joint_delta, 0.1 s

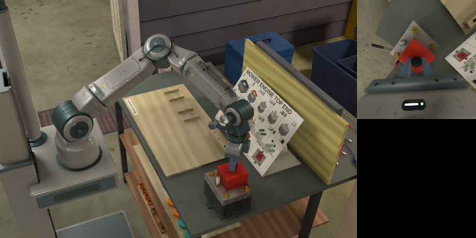R joints -12 60 -71 92 59 72 153, 542 -275 898, 0 0 -100, 68 73 0, 28. Torso joints 479. Base. Camera -26 -1170 1926, 29 73 -62, 93 -38 0

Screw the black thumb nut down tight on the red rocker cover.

R499499500501499500500515 B500500500
